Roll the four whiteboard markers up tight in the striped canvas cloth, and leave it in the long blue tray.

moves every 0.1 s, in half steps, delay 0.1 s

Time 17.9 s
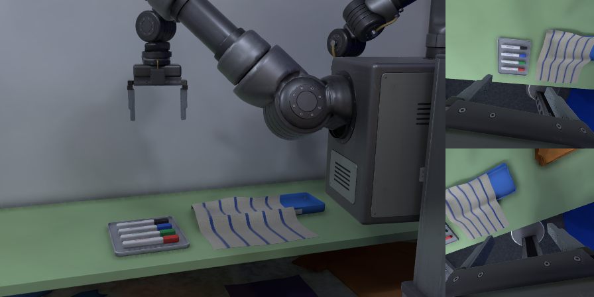C514 R576561583500600500598500518110e631461555 L460552558500600500598500518110e464469496

hold
B498500506
B494500520
L499500496 B489500539
B485499555
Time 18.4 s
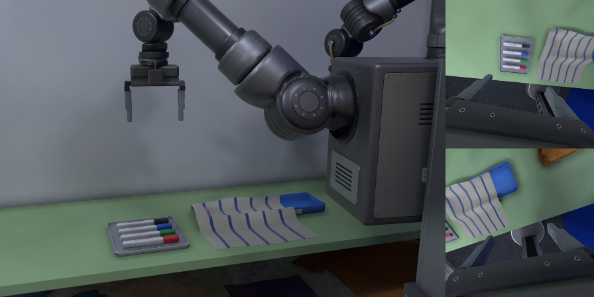C514 R573562581500600500598500521110e629461555 L458552553500600500598500521110e463469492

R495496491 B482499563
L497498493 B482499560
B485499549
B491500532
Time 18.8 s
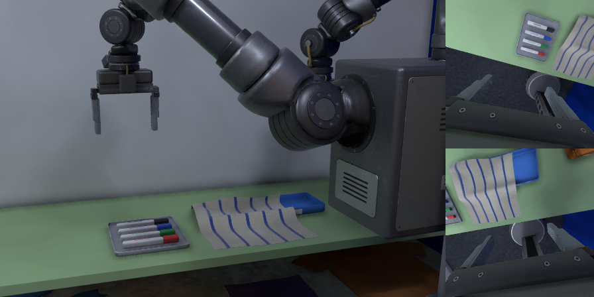C514 R556561566500600500593500538110e616461552 L447552518500600500593500538110e463469462

R505502509 L505500509
R504504509 L503500514
L502502510
hold
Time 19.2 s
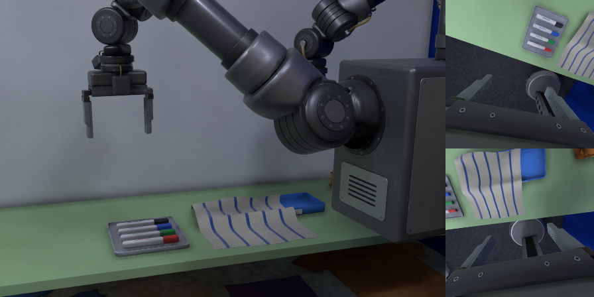C514 R553561564500600500591500541110e612461551 L446552513500600500591500541110e464469452

hold
hold
hold
hold
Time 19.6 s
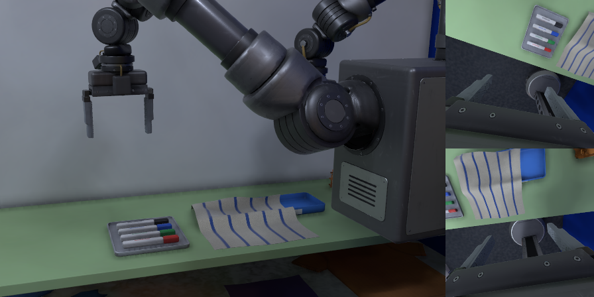C514 R553561564500600500591500541110e612461551 L446552512500600500591500541110e465469453

hold
hold
hold
hold
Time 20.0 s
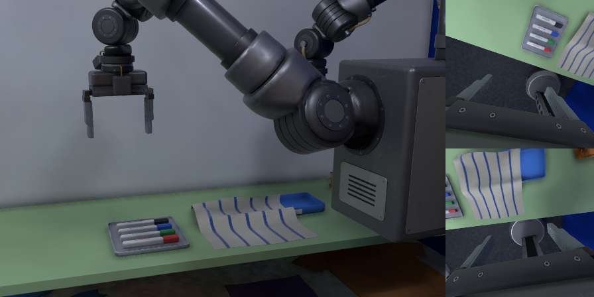C514 R553561564500600500591500541110e612461551 L446552513500600500591500541110e464469453

L497500499
L492498495502500499500
L484498487504500499500
L476498477507498497500
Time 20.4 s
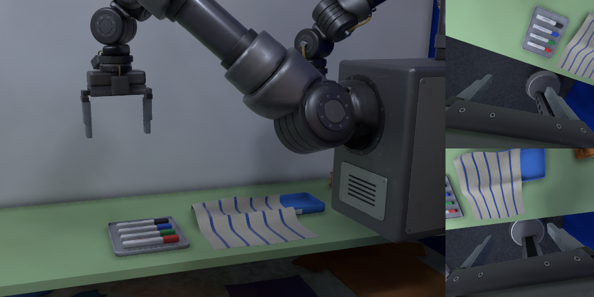C514 R553561564500600500591500541110e612461551 L445552512500600501591499541110e464470452

L469498469509498496500e491512454
L464500462511498496500e490514446
L460504457513500495500e490520440
L456510452515500494500e485530433
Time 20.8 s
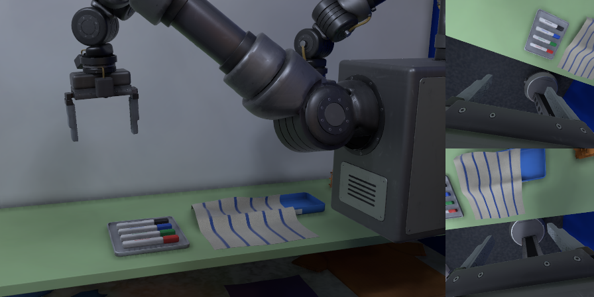C514 R553561564500600500591500541110e612461551 L439552506503600508591494542110e463472444

L454518447517500494500e484538429
L458526445517502494500e483546427
L460536445519504493500e483556425
L465546447520506490500e482566428
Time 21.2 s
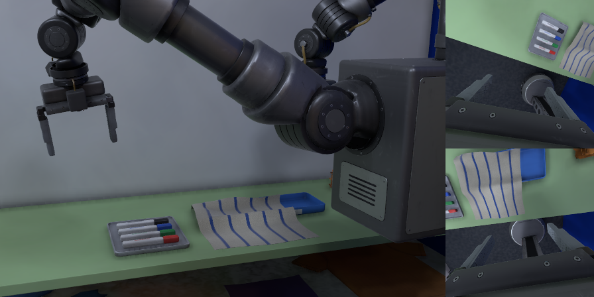C514 R553561564500600500591500541110e612461551 L430556495508598519591485540110e460479430

L471560451522506490500e481576432
L479570461521508488500e480584441
L489582470521512488500e478594453
L500588483521516488500e478598463
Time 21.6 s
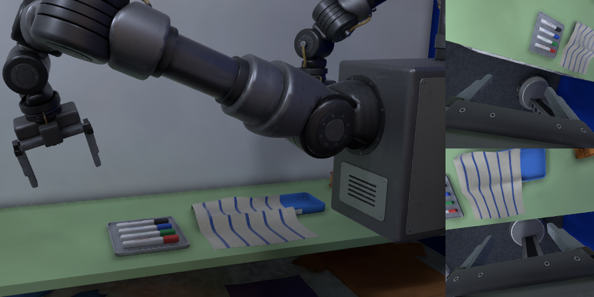C514 R553561564500600500591500541110e612461551 L425568486516593533591473532110e456494416

L511596496519520489500e478600476
L522596513519522489500e477600496
L535600530519526489500e476604511
L541594547520530490500e475602524
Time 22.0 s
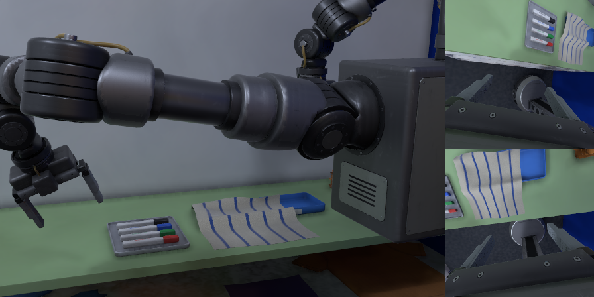C514 R553561564500600500591500541110e612461551 L428587486529585543591462514110e452514411

L548588561521534492500e477592541
L555578573521538494500e476582556
L560570580518540497500e478570566
L562558586517544500500e482560582
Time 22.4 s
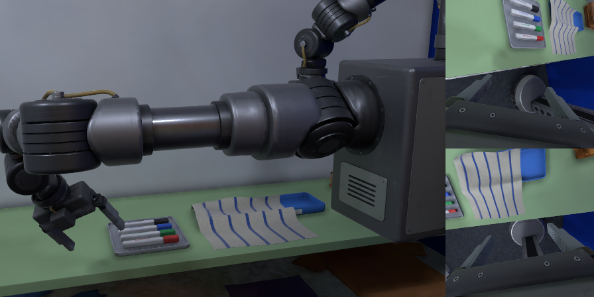C514 R553561564500600500591500541110e612461551 L437604499545577545589457486110e447532418

L561544595519546506500e481542591
L560532593518548508500e483532598
L554522587517548511500e490514598
L550512582516548513500e492504599
